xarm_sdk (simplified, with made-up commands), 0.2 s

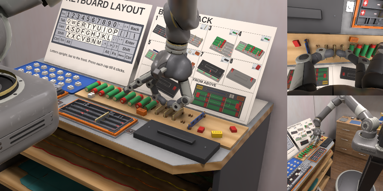R 633 -31 50, 0 12 -99, 2 99 12, 5, tips 0 -15 158, 30 125 157, 0 13 160, -30 125 157. Base. Camera -289 -550 589, 76 49 -43, 55 -83 2
arm.set_servo_cartesian([633.2, -31.4, 50.3, 173.1, -0.1, 179.0])
arm.set_gripper_position(25)
arm.move_thumb(0.0, -15.0, 157.7)
arm.move_index(30.3, 125.0, 156.7)
arm.move_middle(0.0, 12.8, 159.9)
arm.move_ring(-30.3, 124.9, 156.7)
base.move(0.0, 0.0, 0.0)

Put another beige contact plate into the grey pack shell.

arm.set_servo_cartesian([654.4, -55.1, 50.3, 173.1, 0.2, 179.0])
arm.set_gripper_position(28)
arm.move_thumb(0.0, -15.5, 157.9)
arm.move_index(30.3, 124.1, 156.8)
arm.move_middle(0.0, 12.9, 159.9)
arm.move_ring(-30.3, 124.7, 157.2)
base.move(0.2, 0.0, 0.0)
